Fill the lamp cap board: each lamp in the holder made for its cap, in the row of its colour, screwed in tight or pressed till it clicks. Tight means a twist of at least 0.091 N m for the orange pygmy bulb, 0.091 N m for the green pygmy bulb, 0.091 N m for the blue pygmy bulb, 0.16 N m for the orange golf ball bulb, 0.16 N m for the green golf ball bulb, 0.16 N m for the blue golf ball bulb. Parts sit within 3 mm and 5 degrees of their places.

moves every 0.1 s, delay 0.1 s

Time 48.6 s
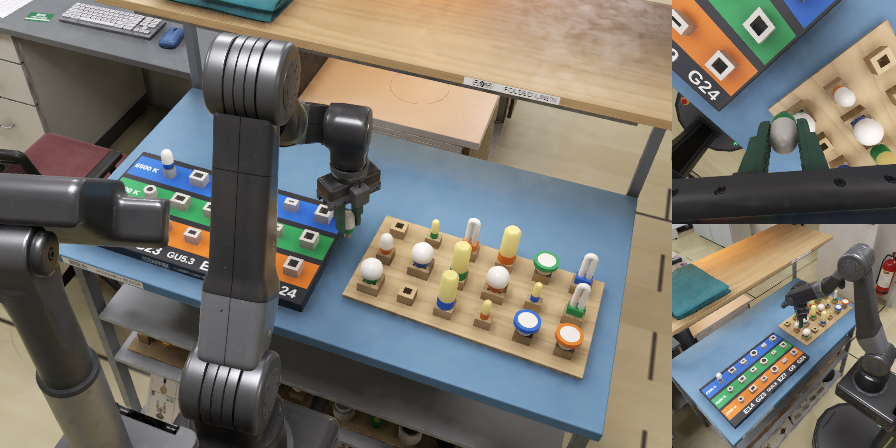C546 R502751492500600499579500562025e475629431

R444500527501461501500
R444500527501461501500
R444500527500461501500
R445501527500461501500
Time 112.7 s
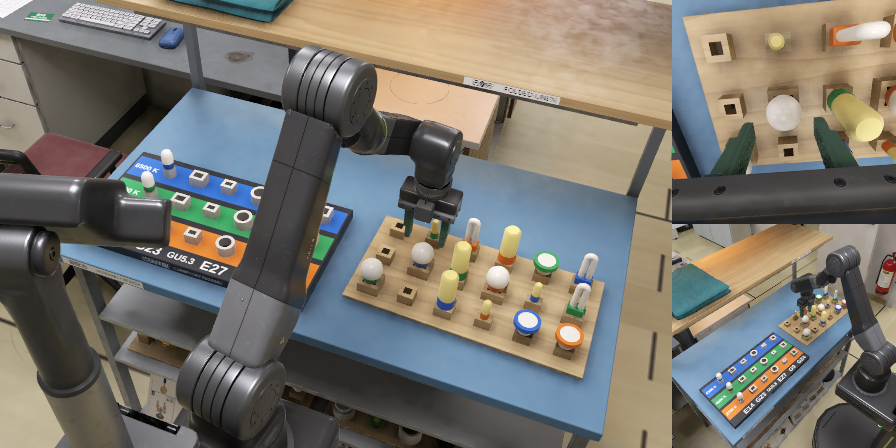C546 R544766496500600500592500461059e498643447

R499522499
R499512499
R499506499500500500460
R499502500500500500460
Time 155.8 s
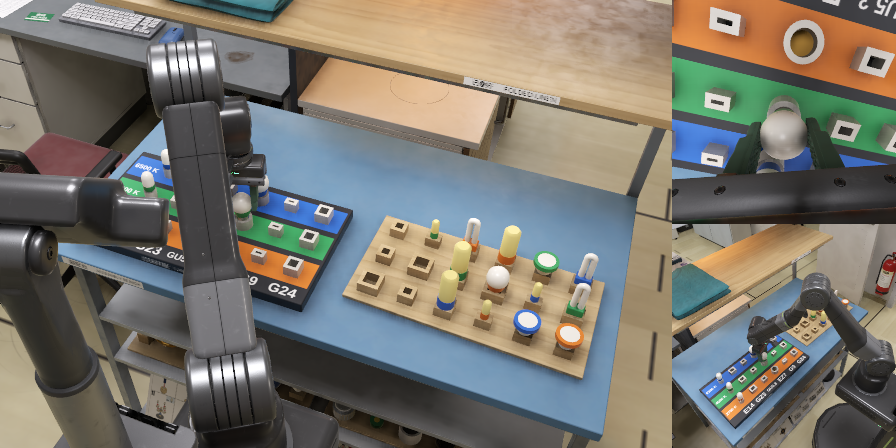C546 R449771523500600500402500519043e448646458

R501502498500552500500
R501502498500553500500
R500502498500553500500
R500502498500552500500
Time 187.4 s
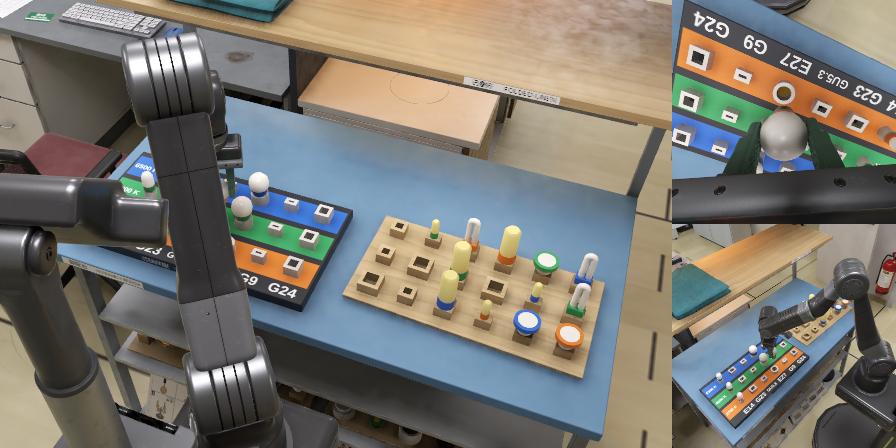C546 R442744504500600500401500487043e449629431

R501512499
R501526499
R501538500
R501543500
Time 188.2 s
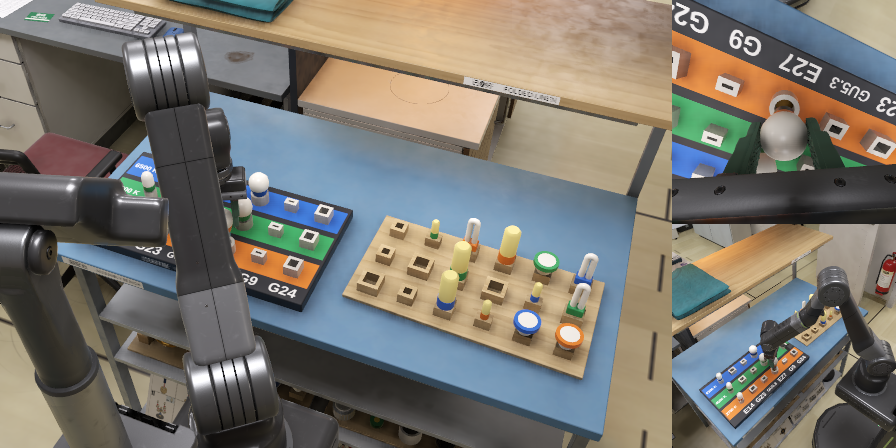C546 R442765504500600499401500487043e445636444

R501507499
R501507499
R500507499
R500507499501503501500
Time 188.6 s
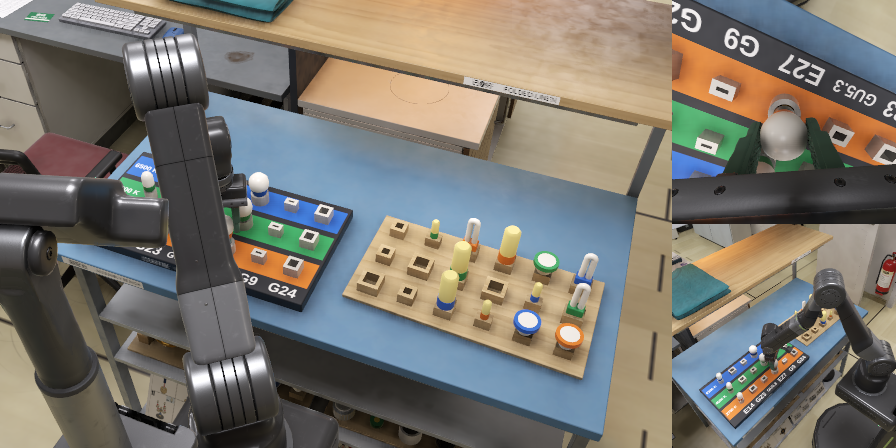C546 R442769504500600499401500487043e444638446

R501505499501521500500
R501502499500541500500
R501502499500551500500
R500502499500553500500
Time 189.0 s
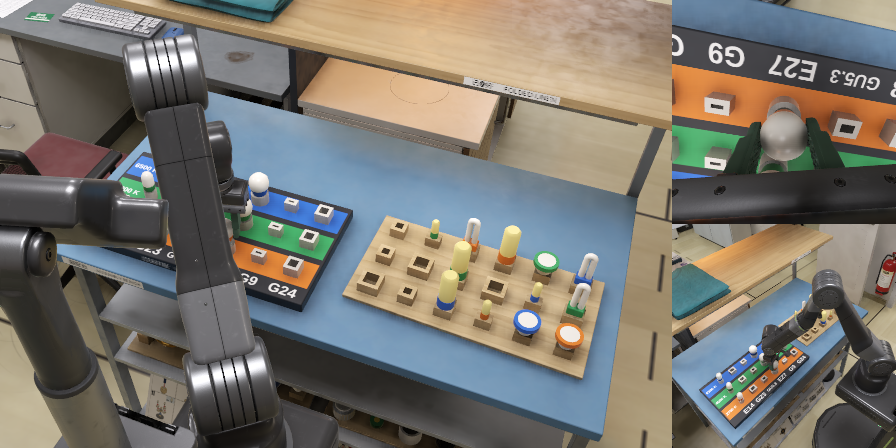C546 R442771504500600500404500527043e444639447

R500502499500552500500
R500502499500552500500
R501502499500553500500
R501502499500553500500
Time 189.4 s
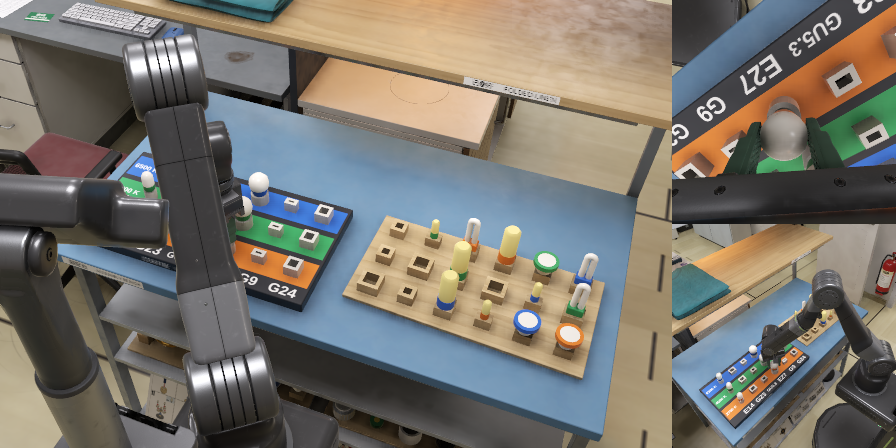C546 R442771504500600500443500582043e444639447

R500502499500552500500
R500502499500552500500
R500502499500553500500
R500502499500553500500
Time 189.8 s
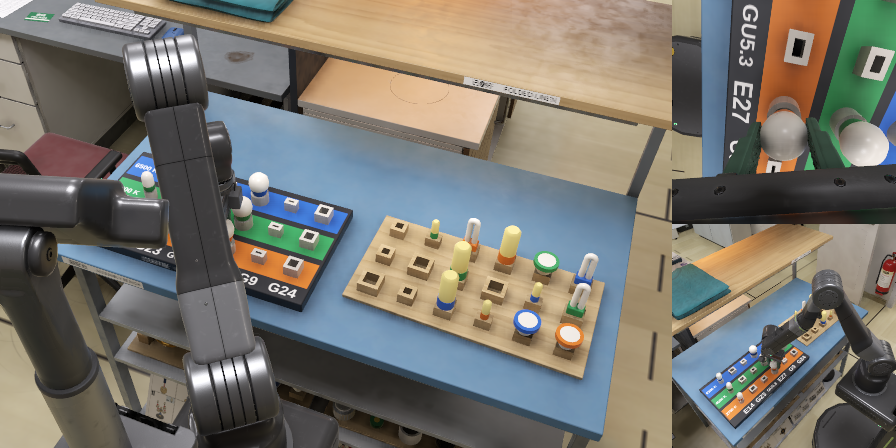C546 R442771504500600500528500596043e444639447

R501502499500552500500
R501502499500552500500
R501502499500553500500
R501502500500553500500
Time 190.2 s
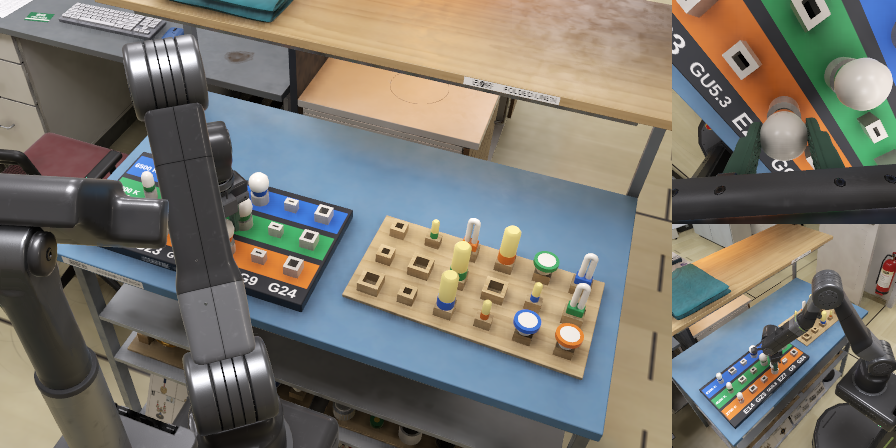C546 R442771504500600500588500548043e444639447

R501502500500552500500
R500502500501552500500
R500502500501553500500
R501502499500553500500
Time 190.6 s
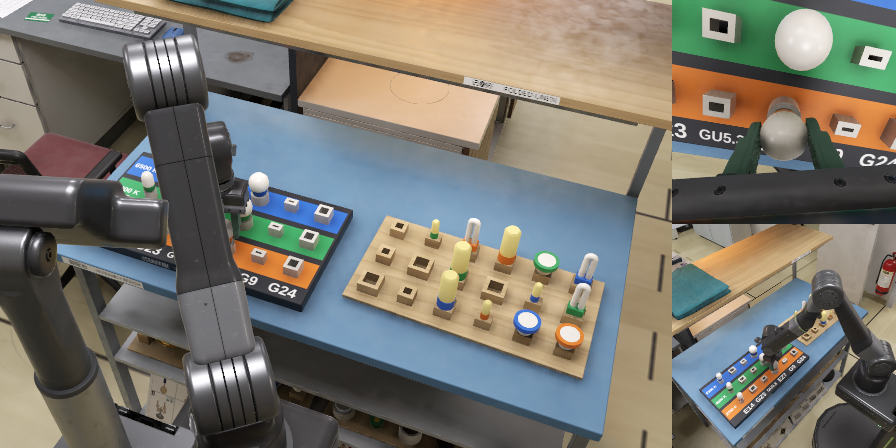C546 R442772504500600500598500482043e444639447

R501502499500552500500
R501502499500552500500
R501502499500553500500
R501502499500553500500
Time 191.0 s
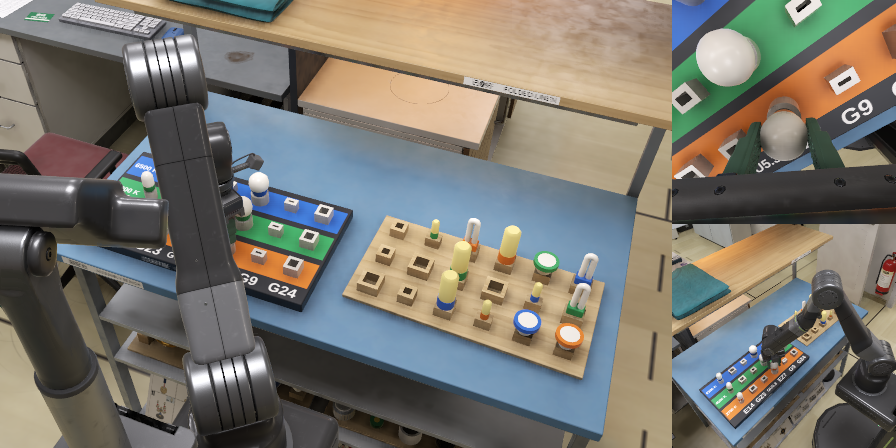C546 R442772504500600500548500412043e444639447

R501502499500552500500
R501502499500552500500
R501502499500553500500
R501502499500553500500
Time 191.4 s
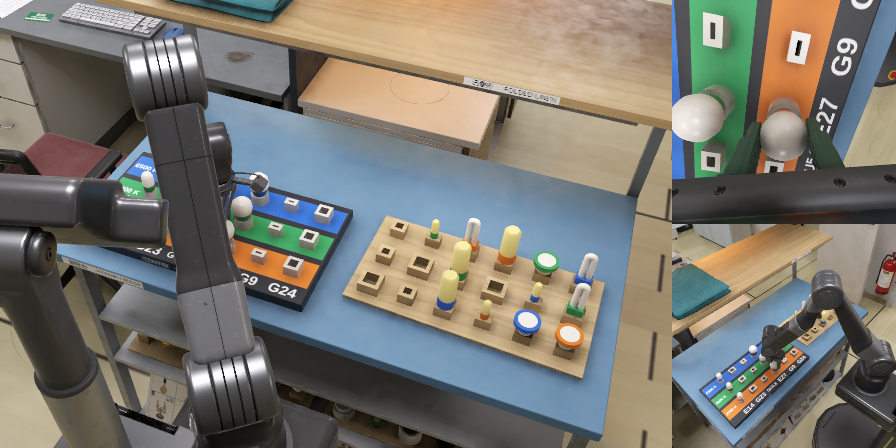C546 R442772504500600500482500402043e444639447

R501502499500553500500
R501502499500549500500
R501502499500530500500
R501502499500511500500
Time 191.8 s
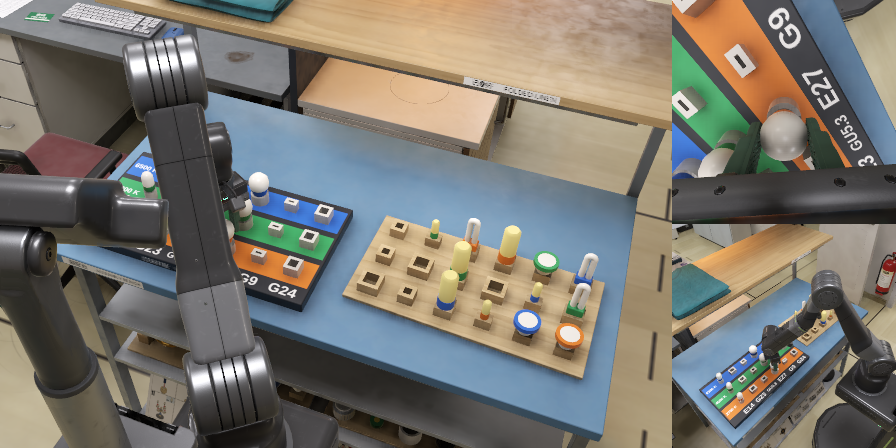C546 R442772504500600500418500442043e444639448

hold
hold
R501502499500500500510
hold
hold
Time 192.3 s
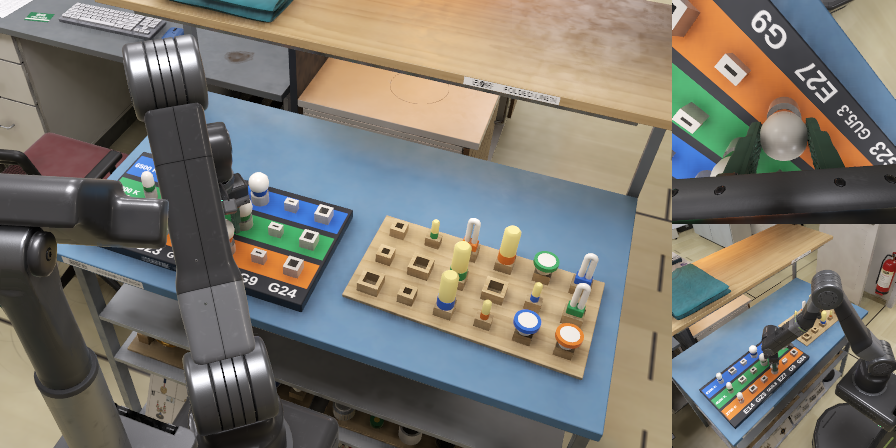C546 R442772504500600500413500450043e444639448

hold
R500499500500497500500
R500498499500477500500
R501499499501456500500
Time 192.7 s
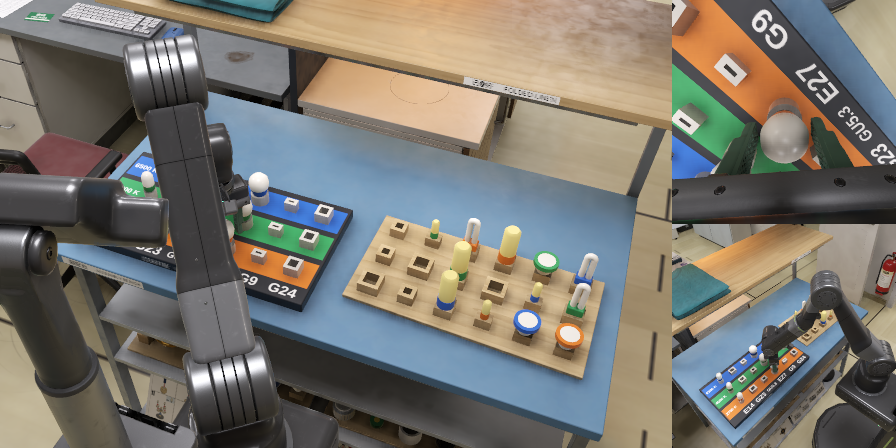C546 R442772504500600500417500445053e444640448

R501499499501447500500
R500499499500445500500
R500499499499445500500
R501499499500445500500
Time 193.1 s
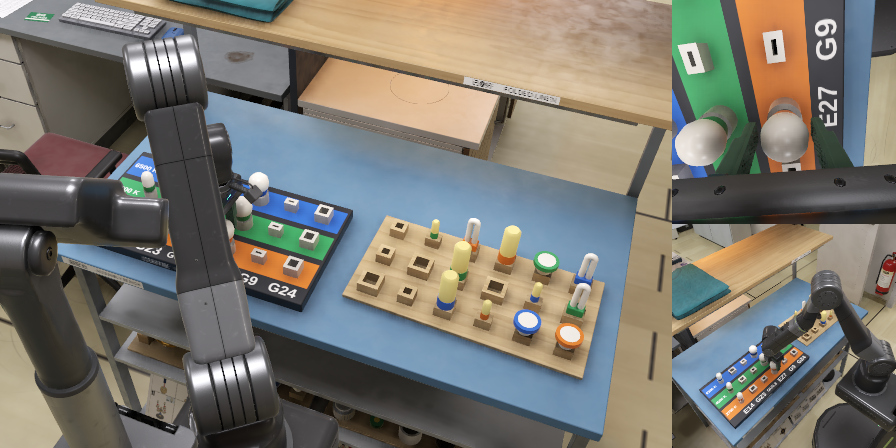C546 R442772504500600500481500402053e444640448

R501498499500445501500
R501498498500445500500
R501499499500445500500
R500499499500445500500
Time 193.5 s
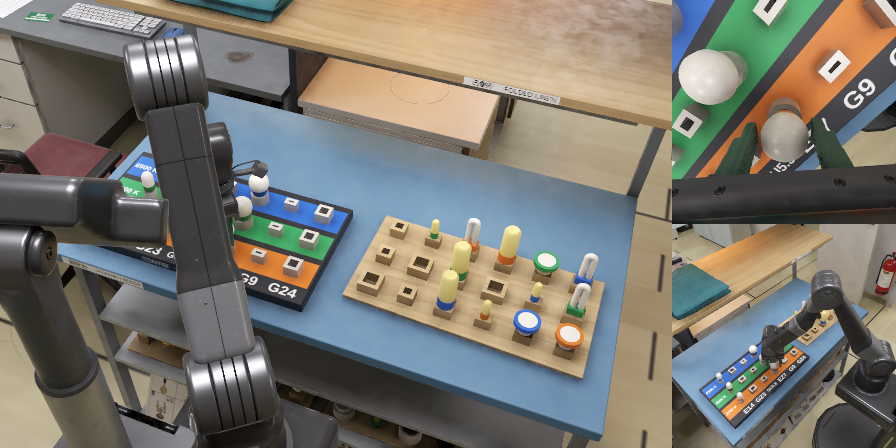C546 R442772504500600500560500420053e444639448

R500499499500445500500
R500499499500445500500
R501499499500445500500
R501499499500445500500
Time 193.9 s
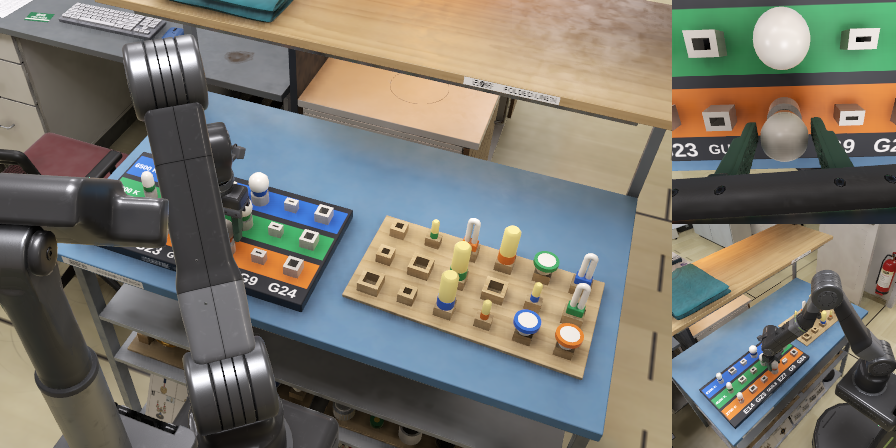C546 R442772504500600500598500481053e444639448

R501499499500445500500
R500499499500445500500
R500499498500445500500
R501499498500445500500
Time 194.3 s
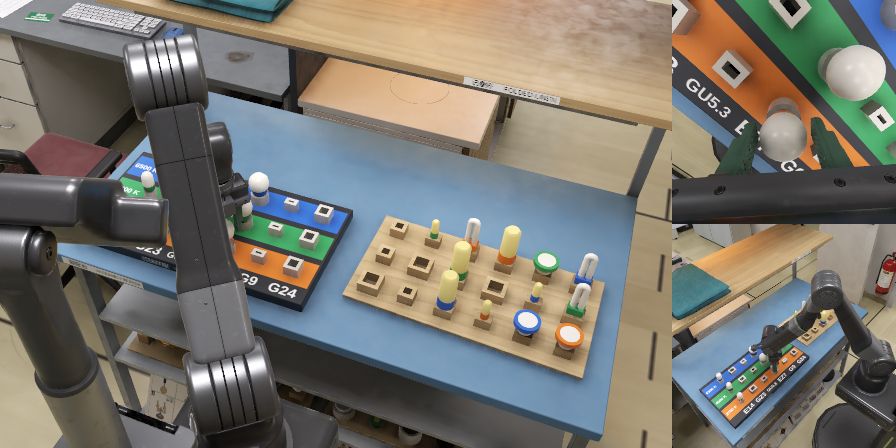C546 R442772504500600500580500560053e444639448

R501499499500445500500
R501499499500449500500
R500499499500469500500
R500499499501489500500
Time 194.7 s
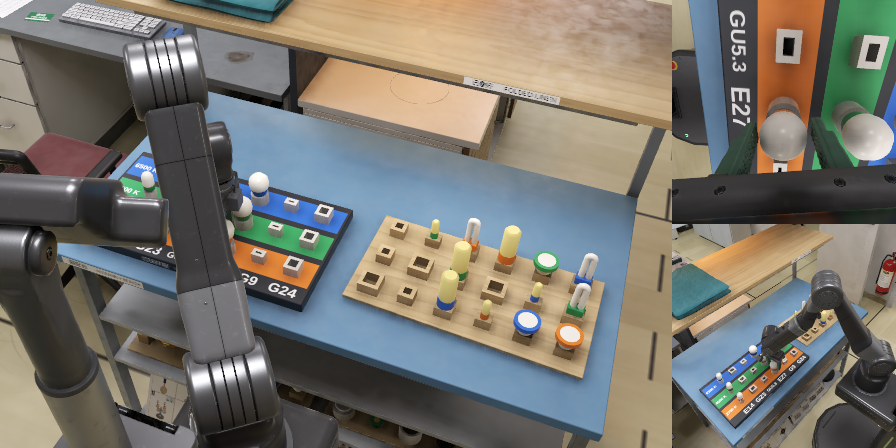C546 R442772504500600500512500599053e444639448

R501499499
R501499499500500500484
hold
hold
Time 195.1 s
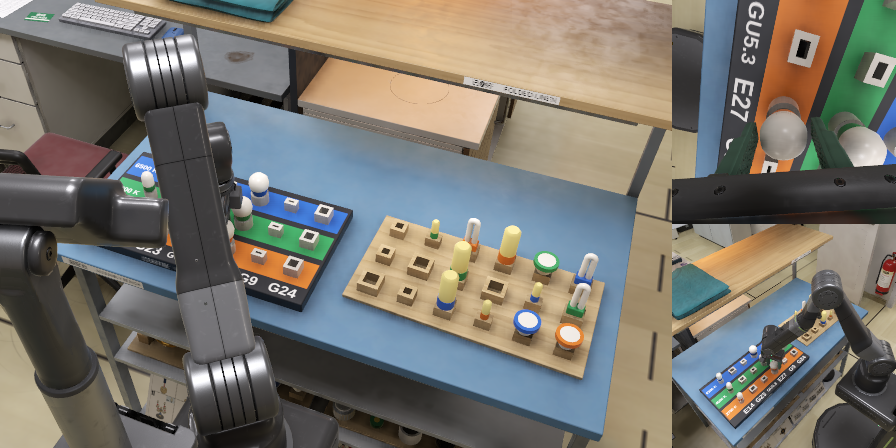C546 R442772504500600500502500600053e444639447

hold
hold
hold
R501499499500504500500
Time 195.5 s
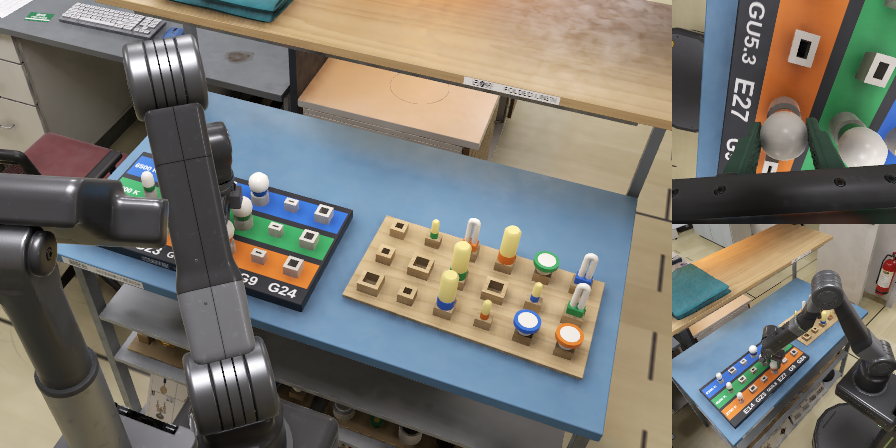C546 R442772504500600500502500600044e444639448

R501499499500523500490
R501499499500544500500
R501499499500554500500
R501499499501555500500
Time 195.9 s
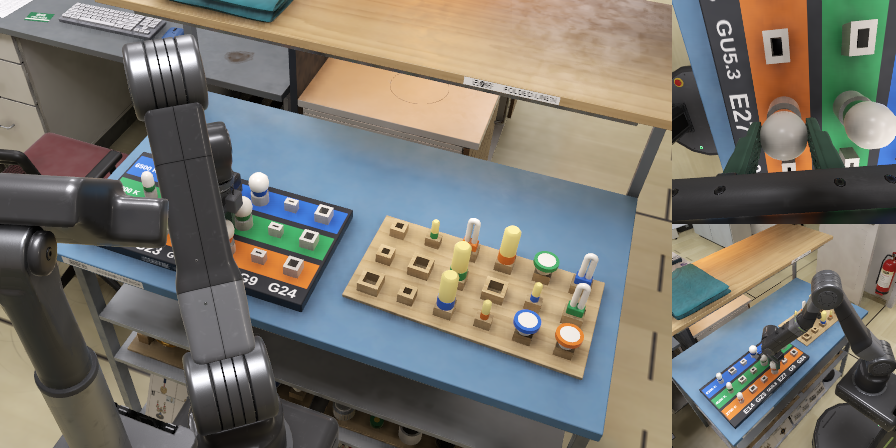C546 R442772504500600500545500589043e444639448

R501499499501555500500
R501499499500555500500
R501499499500555500500
R501499499500555500500
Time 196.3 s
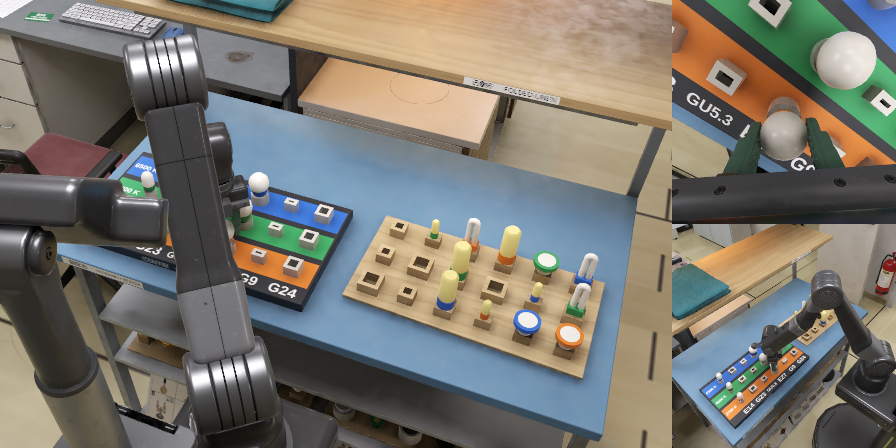C546 R442772504500600500599500516043e444639448

R501499499500555500500
R501499499500555500500
R501499499500555500500
R501499499500555500500
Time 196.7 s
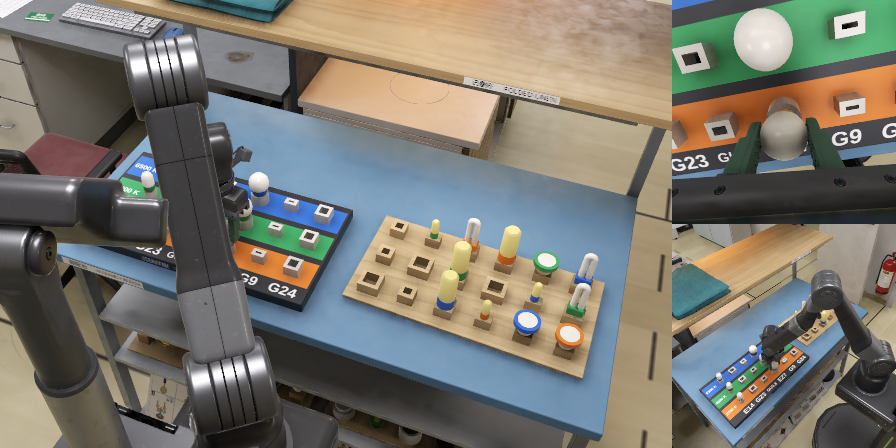C546 R442772504500600500584500446043e444639448

R501499499500555500500
R501499499500556500500
R501499499500556500500
R501499499500555500500
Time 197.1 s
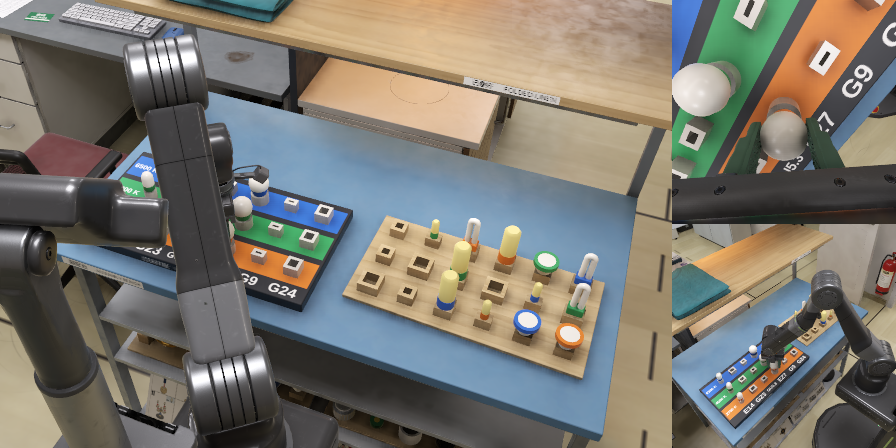C546 R442772504500600500506500400043e444639448

R501499499500555500500
R501499499500555500500
R501499499500555500500
R501499499500551500510
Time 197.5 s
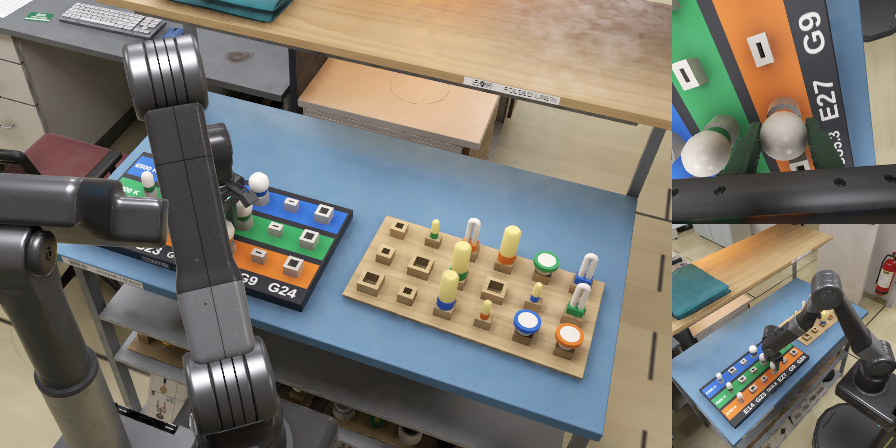C546 R442772504500600500438500422043e444639448

R501499499500531500500
hold
R501499499500500500500
hold
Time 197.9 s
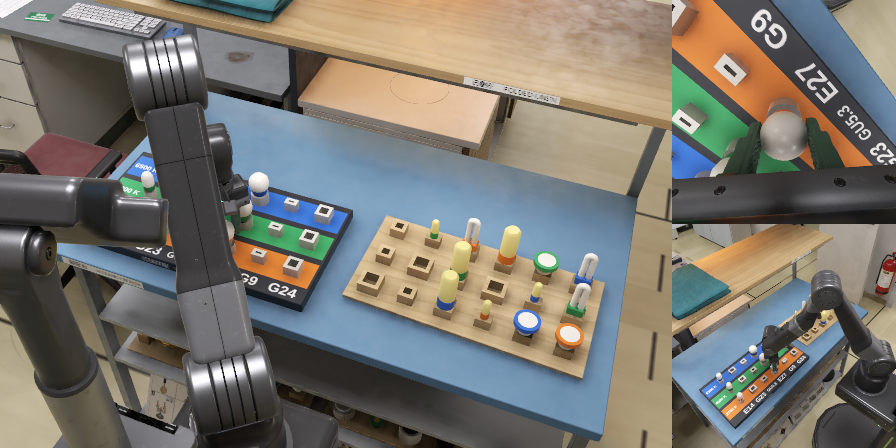C546 R442772504500600500413500450052e444640448

hold
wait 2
R500499499500477500500
R500499499500454500500
R500499499500446500500
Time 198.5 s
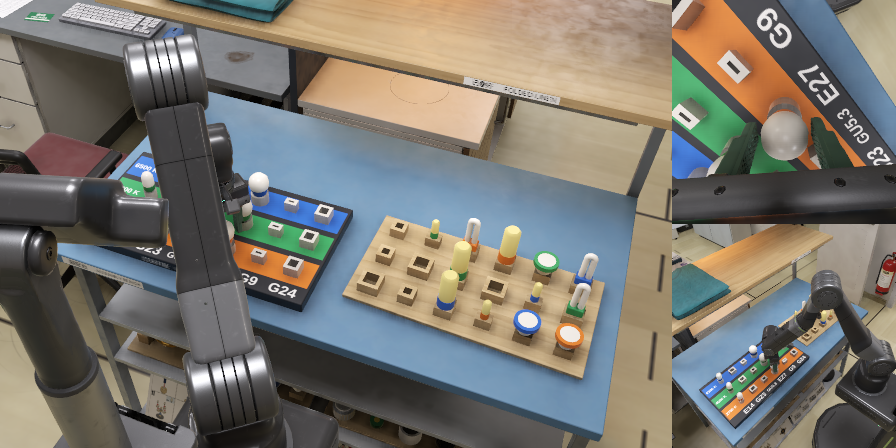C546 R442772504500600500422500438053e444640448

R501500499500446500500
R501500499500446500500
R501499499500446500500
R500499499500446500500
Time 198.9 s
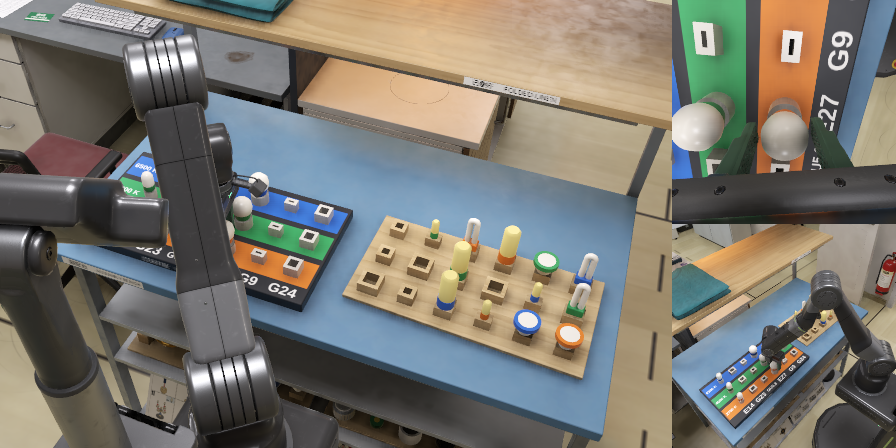C546 R442772504500600500492500400053e444640448

R500499499500446500500
R501499499500446500500
R501499499500445500500
R501499498500445500500
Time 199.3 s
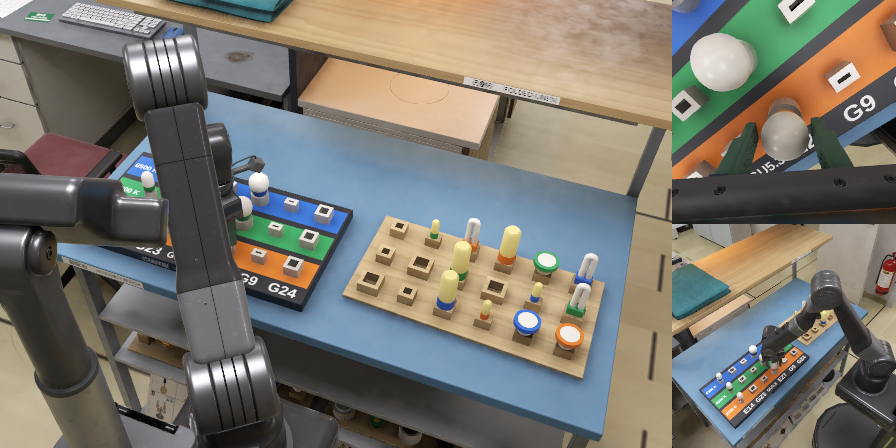C546 R442772504500600500567500426053e444640448

R500499498500446500500
R500499499500446500500
R501499499500446500500
R501499499500446500500
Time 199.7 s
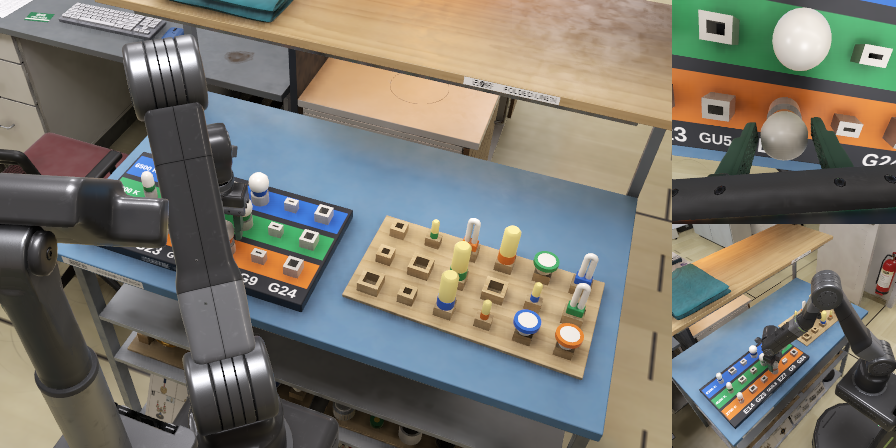C546 R442772504500600500600500510053e444640448

R501499499500446500500
R500499499500445500500
R500500499500445500500
R501500499500446500500
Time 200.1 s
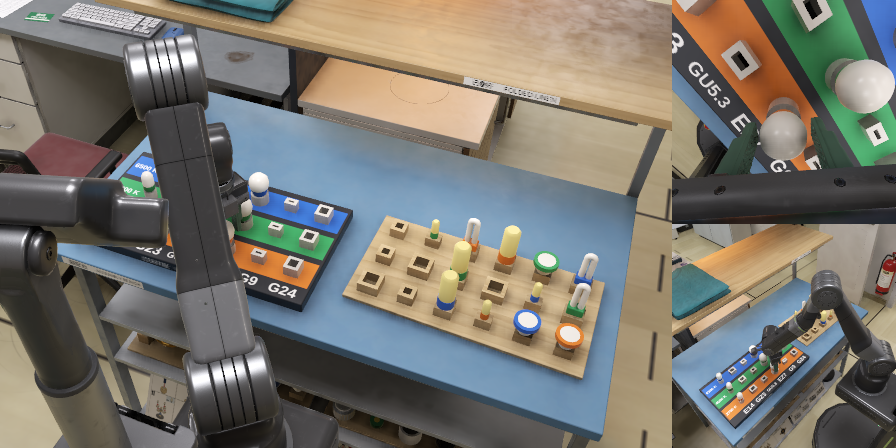C546 R442772504500600500568500573053e444640448

R501499499500446500500
R501499499500446500500
R500499499501450500500
R500499499501469500500
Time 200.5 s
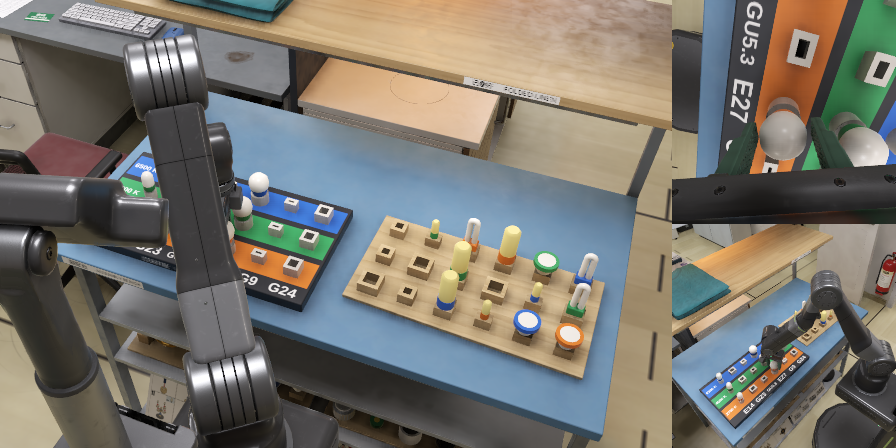C546 R442772504500600500493500600053e444640448

R501499498500489500500
hold
R501499499500500500484
hold
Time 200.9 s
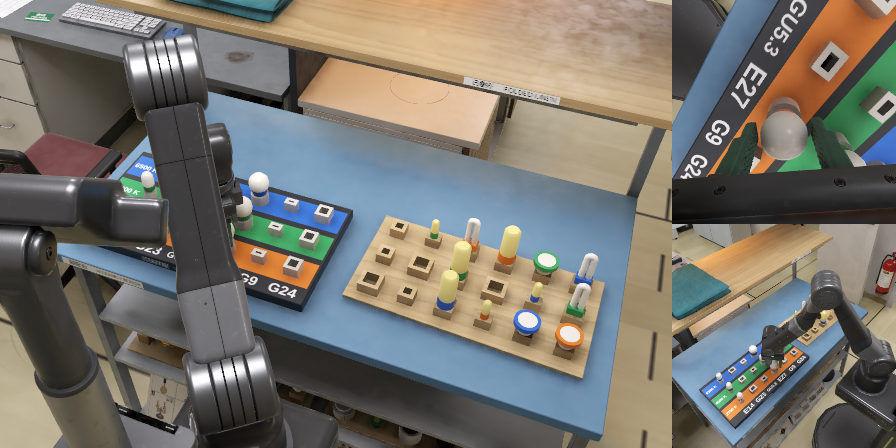C546 R442772504500600500465500594053e444640448

hold
hold
R500499499500504500500
R500500499500523500500
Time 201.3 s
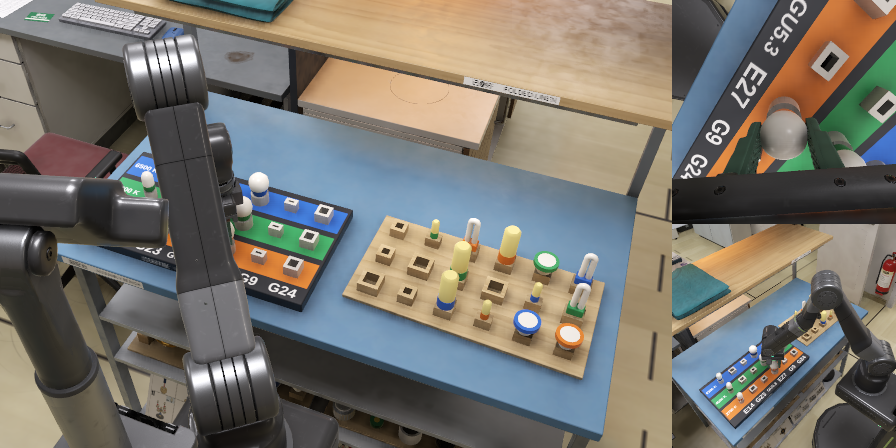C546 R442772504500600500466500594043e444640448

R500500499500543500492
R500500499500553500500
R500500499500555500500
R500500499500555500500
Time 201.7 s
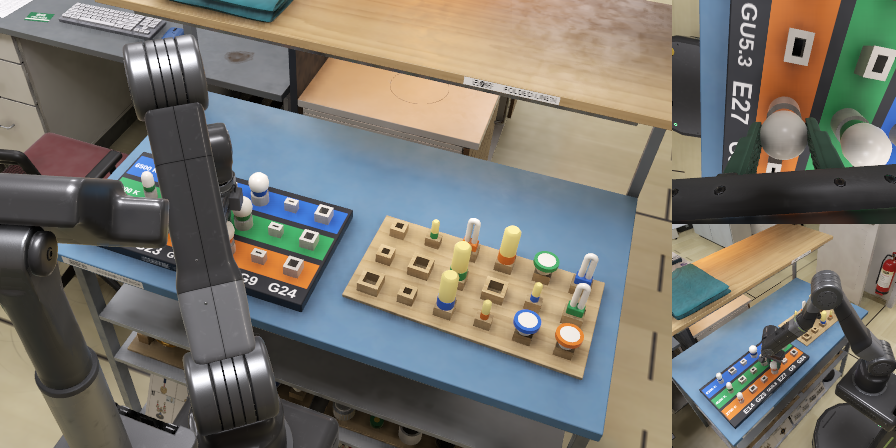C546 R442772504500600500529500596043e444640448

R500500500500554500500
R500500500501554500500
R500500500501555500500
R500500500500555500500
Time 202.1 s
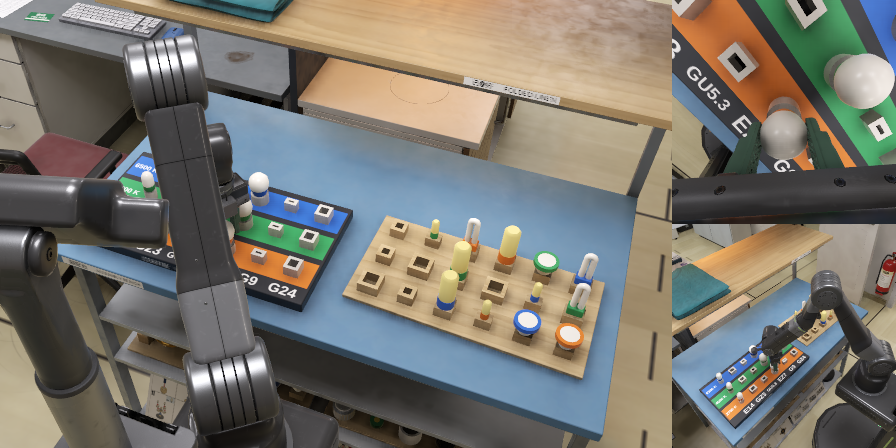C546 R442772503500600500585500553043e444640448

R501500500500555500500
R501500500501554500500
R501500500501554500500
R501500500500555500500
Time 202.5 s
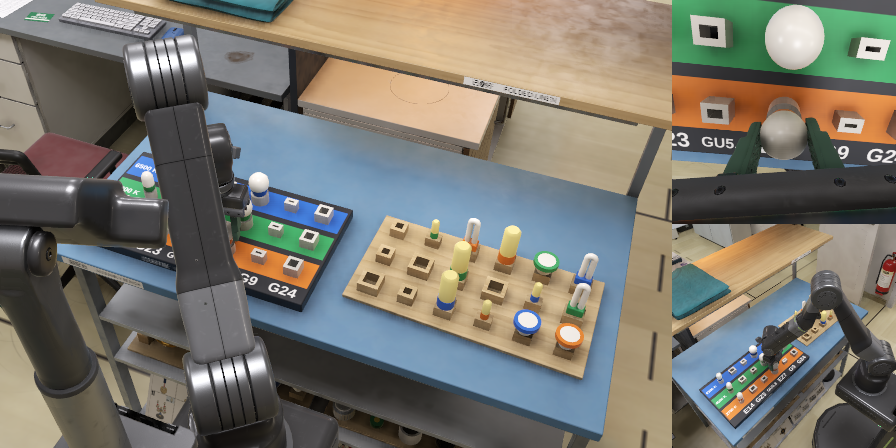C546 R442773503500600500596500473043e444640448

R501500500500555500500
R501500500500555500500
R501500500500554500500
R501500500500554500500
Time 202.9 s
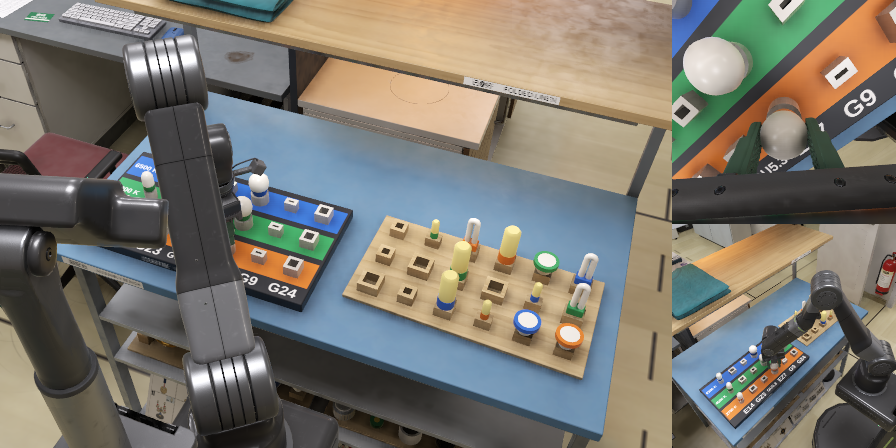C546 R442773504500600500545500411043e444640448

R501500499500555500500
R501500499500555500500
R501500499500555500500
R501500499500554500500
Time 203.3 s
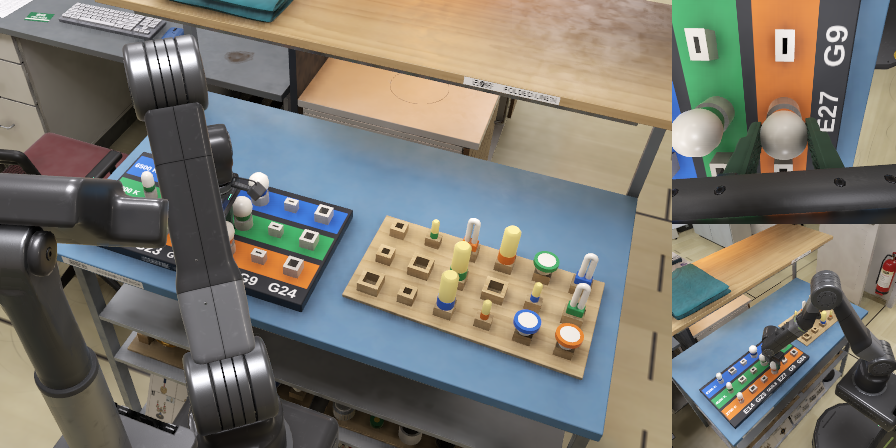C546 R442773504500600500465500406043e444640448

R501500499500550500510
R501500499500531500500
hold
R501499499500500500500
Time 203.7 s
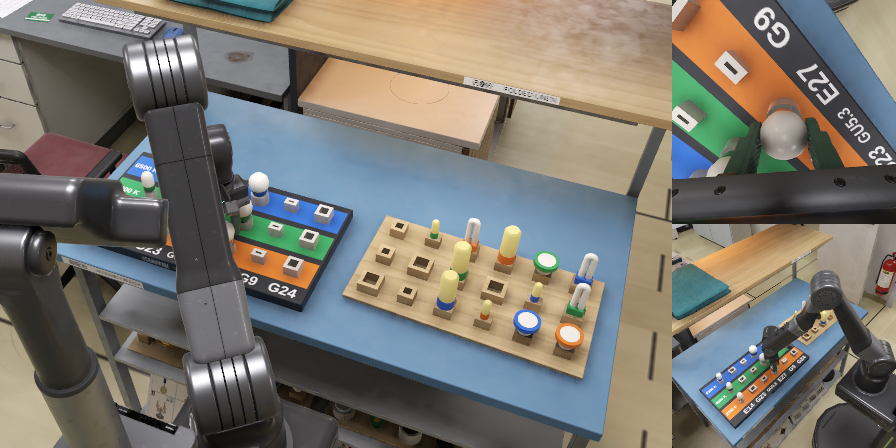C546 R442773504500600500414500449043e444640448

hold
hold
hold
hold
R500499499500477500500
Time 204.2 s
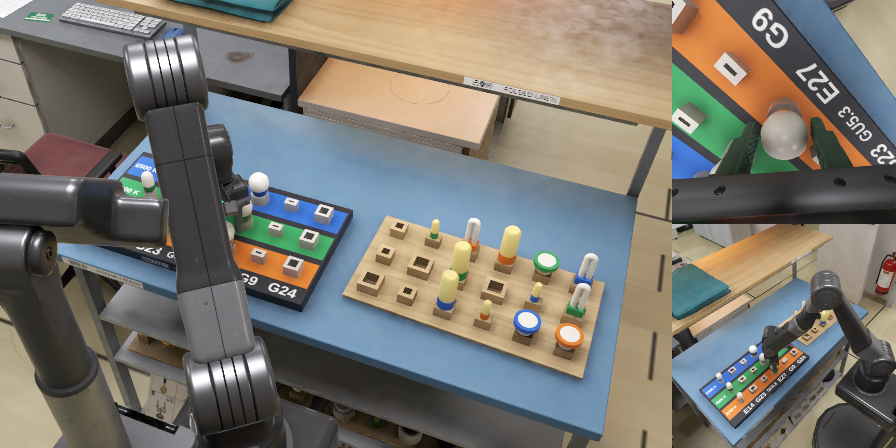C546 R442773504500600500414500449053e444640448

R500500499500454500500
R501500499500446500500
R501499499500445500500
R501499498500445500500
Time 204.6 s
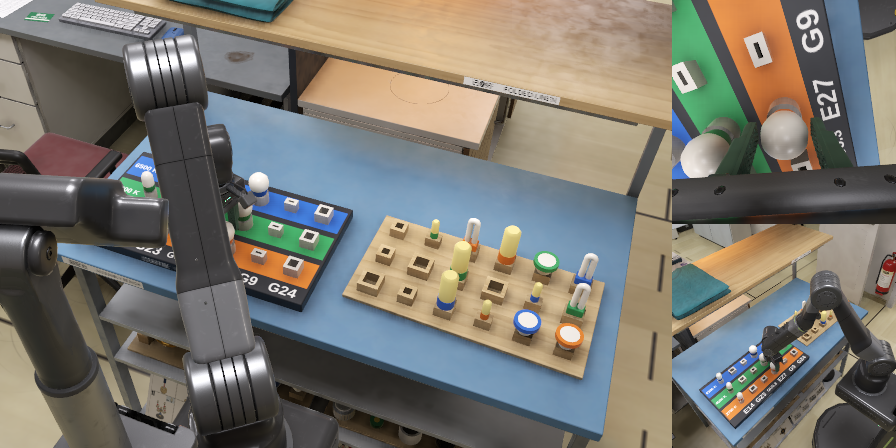C546 R442773504500600500453500412053e444640448

R500499498500445500500
R500499499500445500500
R501499499500445500500
R501499499500445500500
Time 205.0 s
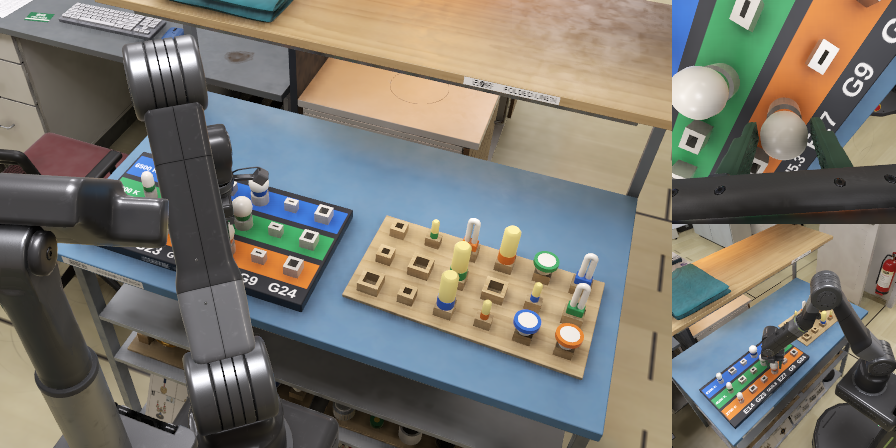C546 R442773504500600500534500406053e444640448

R501499499500446500500
R500499499500446500500
R501499499500445500500
R501499499500445500500
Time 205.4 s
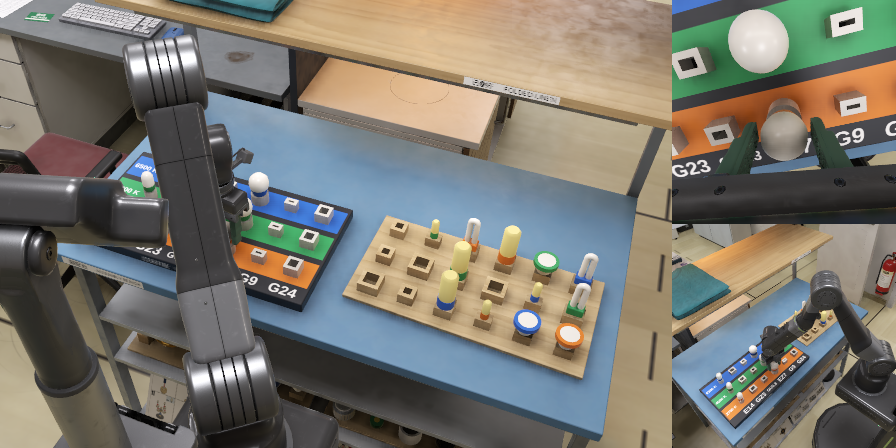C546 R442773504500600500592500461053e444640448

R501500499500445500500
R500500499500445500500
R500499499500445500500
R501499498500445500500
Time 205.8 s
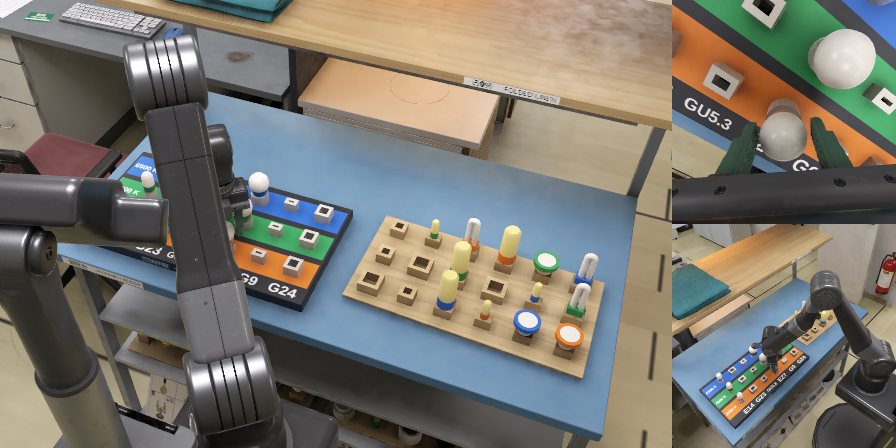C546 R442773504500600500591500542053e444640448

R501499499500446500500
R501499499500446500500
R500499499500445500500
R500499499500445500500
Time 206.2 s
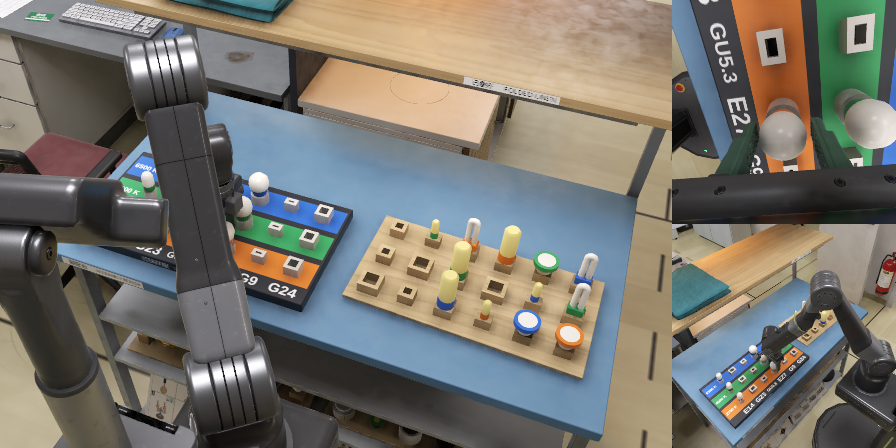C546 R442773504500600500530500595053e444640448

R500499499500449500500
R501500499501468500500
hold
R501499498500499500500
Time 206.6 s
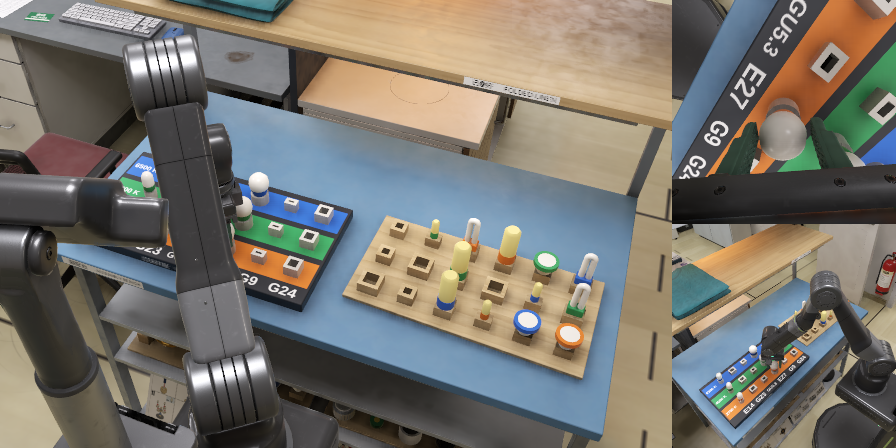C546 R442773504500600500462500593053e444640448

R501499498500500500484
R500499499
hold
hold
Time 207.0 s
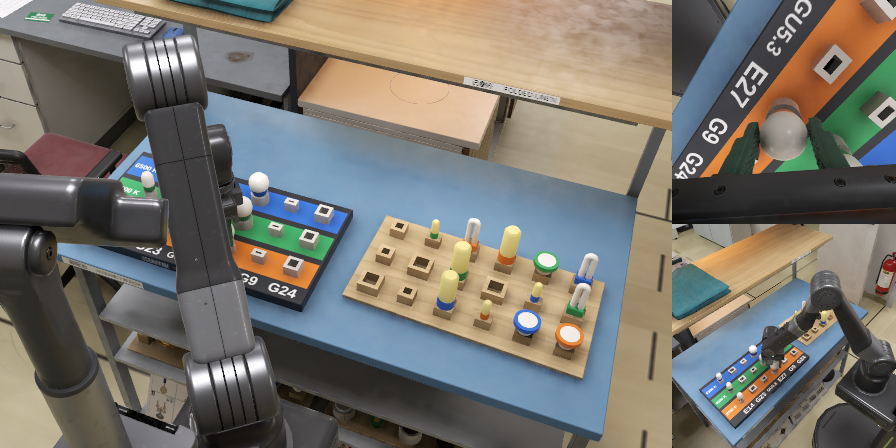C546 R442773504500600500461500592043e444640448

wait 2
R501499499500504500492
R501499499500523500500
R501499499500544500500
R501499499500553500500
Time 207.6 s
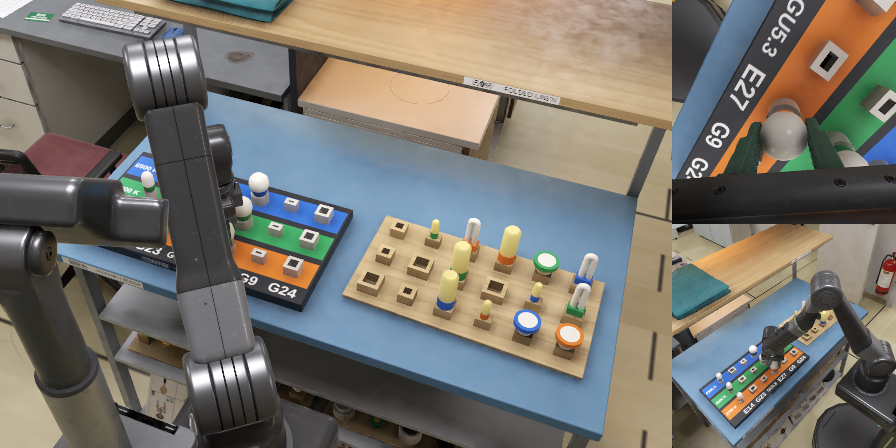C546 R442773504500600500475500597042e444640448

R501499499500555500500
R501499499500555500500
R501499499500555500500
R501499499500555500500
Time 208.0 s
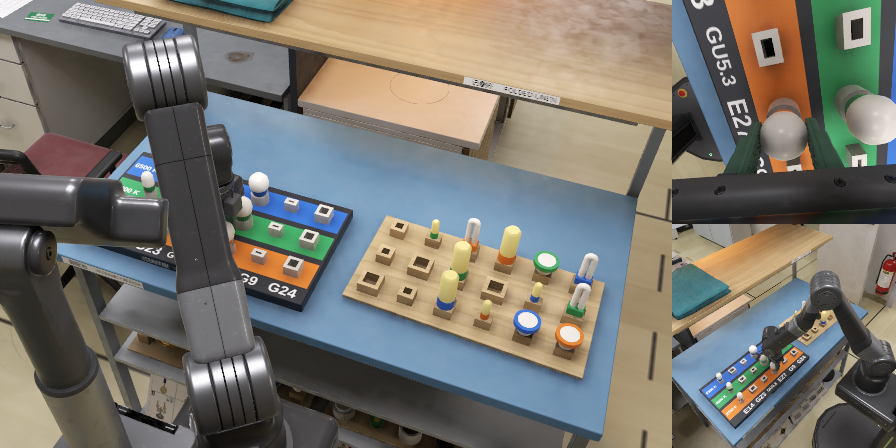C546 R442773504500600500554500584042e444640448

R501499499500556500500
R501499499501556500500
R501499499501555500500
R501499499500555500500
